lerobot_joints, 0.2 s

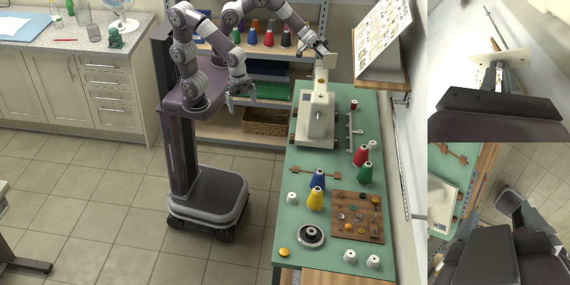R joints 14 -16 7 131 0 50 30, 298 -248 331, 13 -3 -99, -70 -71 -7, 94. L joints 12 16 28 92 -69 -68 88, 592 101 409, 67 -75 -5, 47 47 -74, 16. Torso joints 729. Base. Camera 718 -1611 1418, -28 69 -67, 94 34 -4
{"right_j1.pos": 14.2, "right_j2.pos": -16.0, "right_j3.pos": 7.0, "right_j4.pos": 130.8, "right_j5.pos": 0.3, "right_j6.pos": 50.2, "right_j7.pos": 30.2, "right_grip.pos": 100, "left_j1.pos": 11.6, "left_j2.pos": 16.1, "left_j3.pos": 28.1, "left_j4.pos": 92.4, "left_j5.pos": -69.1, "left_j6.pos": -67.6, "left_j7.pos": 87.9, "left_grip.pos": 17, "t1.pos": 728.5, "forward.pos": 0.0, "left.pos": 0.0, "turn_left.pos": 0.0}

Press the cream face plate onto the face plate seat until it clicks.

{"right_j1.pos": 14.1, "right_j2.pos": -16.0, "right_j3.pos": 7.0, "right_j4.pos": 130.9, "right_j5.pos": 0.2, "right_j6.pos": 50.2, "right_j7.pos": 30.3, "right_grip.pos": 100, "left_j1.pos": 19.3, "left_j2.pos": 19.6, "left_j3.pos": 27.1, "left_j4.pos": 89.6, "left_j5.pos": -74.6, "left_j6.pos": -75.1, "left_j7.pos": 92.0, "left_grip.pos": 0, "t1.pos": 728.5, "forward.pos": 0.0, "left.pos": 0.0, "turn_left.pos": 0.0}
